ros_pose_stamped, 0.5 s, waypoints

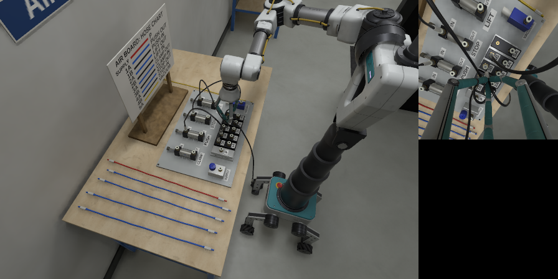R 464 -16 986, 0 0 -100, -100 3 0, 4, tips 0 -7 199, 8 5 200, -7 5 200. Base. Camera 327 669 1841, 18 -53 -83, -95 -30 -1
pose: {position: {x: 0.4640, y: -0.0158, z: 0.9858}, orientation: {x: 0.697, y: -0.717, z: -0.001, w: 0.001}}
gripper: {position: 0.0041}
thumb: {thumb_x: 0.0000, thumb_y: -0.0075, thumb_z: 0.1989}
index: {index_x: 0.0076, index_y: 0.0052, index_z: 0.1999}
middle: {middle_x: -0.0072, middle_y: 0.0049, middle_z: 0.2005}
base: {forward: 0.0000, left: 0.0000, turn_left: 0.000}

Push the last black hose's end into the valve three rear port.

pose: {position: {x: 0.4669, y: -0.0146, z: 0.9748}, orientation: {x: 0.697, y: -0.717, z: 0.000, w: -0.002}}
gripper: {position: 0.0000}
thumb: {thumb_x: 0.0000, thumb_y: -0.0030, thumb_z: 0.1974}
index: {index_x: 0.0004, index_y: 0.0002, index_z: 0.1969}
middle: {middle_x: 0.0020, middle_y: -0.0009, middle_z: 0.1961}
base: {forward: 0.0001, left: 0.0000, turn_left: 0.000}
